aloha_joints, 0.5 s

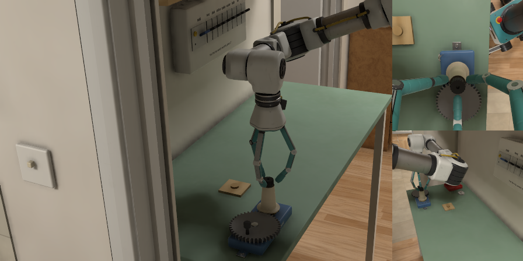R joints 65 26 -73 99 -112 99 129, 449 0 126, 0 0 -100, -50 87 0, 35, tips 0 -24 199, 20 12 199, -20 12 199. Torso joints 481. Base. Camera 562 1262 844, 4 -91 -42, -100 -2 -6
[1.135, 0.447, -1.275, 1.734, -1.950, 1.720, 2.251, 0.20, 0.000, -0.024, 0.199, 0.020, 0.012, 0.199, -0.020, 0.012, 0.199, 0.481, 0.000, 0.000, 0.000]

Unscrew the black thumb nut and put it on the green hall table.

[1.096, 0.434, -1.223, 1.736, -1.985, 1.760, 2.762, 0.19, 0.000, -0.024, 0.199, 0.019, 0.011, 0.199, -0.020, 0.011, 0.199, 0.481, 0.000, 0.000, 0.000]
